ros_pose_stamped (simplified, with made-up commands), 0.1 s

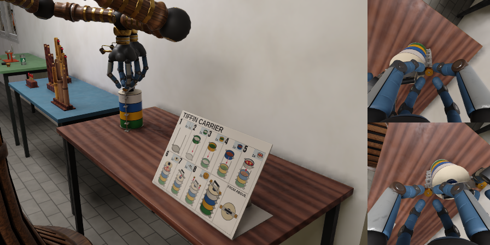R 592 -20 227, 0 0 -100, 88 -47 0, 34, tips 0 -27 179, 27 1 180, 0 26 178, -26 1 178. L 707 43 226, 0 0 -100, 47 88 0, 33, tips 0 26 178, 26 0 179, -1 -26 178, -26 0 179. Base. Camera -442 -1136 581, 75 57 -34, 60 -80 0
right_pose: {position: {x: 0.5918, y: -0.0201, z: 0.2275}, orientation: {x: -0.858, y: -0.513, z: 0.002, w: 0.001}}
right_gripper: {position: 0.0337}
right_thumb: {thumb_x: 0.0000, thumb_y: -0.0269, thumb_z: 0.1790}
right_index: {index_x: 0.0272, index_y: 0.0008, index_z: 0.1795}
right_middle: {middle_x: 0.0003, middle_y: 0.0264, middle_z: 0.1785}
right_ring: {ring_x: -0.0261, ring_y: 0.0006, ring_z: 0.1785}
left_pose: {position: {x: 0.7073, y: 0.0435, z: 0.2256}, orientation: {x: 0.242, y: 0.970, z: 0.001, w: 0.000}}
left_gripper: {position: 0.0328}
left_thumb: {thumb_x: 0.0000, thumb_y: 0.0261, thumb_z: 0.1784}
left_index: {index_x: 0.0261, index_y: 0.0002, index_z: 0.1787}
left_middle: {middle_x: -0.0009, middle_y: -0.0263, middle_z: 0.1783}
left_ring: {ring_x: -0.0263, ring_y: -0.0002, ring_z: 0.1786}
base: {forward: 0.0000, left: 0.0000, turn_left: 0.000}

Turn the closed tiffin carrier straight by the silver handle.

right_pose: {position: {x: 0.5890, y: -0.0268, z: 0.2587}, orientation: {x: -0.858, y: -0.513, z: -0.005, w: -0.004}}
right_gripper: {position: 0.0336}
right_thumb: {thumb_x: 0.0000, thumb_y: -0.0275, thumb_z: 0.1781}
right_index: {index_x: 0.0273, index_y: -0.0002, index_z: 0.1785}
right_middle: {middle_x: 0.0002, middle_y: 0.0268, middle_z: 0.1786}
right_ring: {ring_x: -0.0264, ring_y: 0.0005, ring_z: 0.1786}
left_pose: {position: {x: 0.7066, y: 0.0437, z: 0.2486}, orientation: {x: 0.241, y: 0.970, z: 0.001, w: -0.001}}
left_gripper: {position: 0.0341}
left_thumb: {thumb_x: 0.0000, thumb_y: 0.0268, thumb_z: 0.1792}
left_index: {index_x: 0.0271, index_y: 0.0002, index_z: 0.1787}
left_middle: {middle_x: 0.0000, middle_y: -0.0273, middle_z: 0.1793}
left_ring: {ring_x: -0.0265, ring_y: -0.0003, ring_z: 0.1781}
base: {forward: 0.0000, left: 0.0001, turn_left: 0.000}
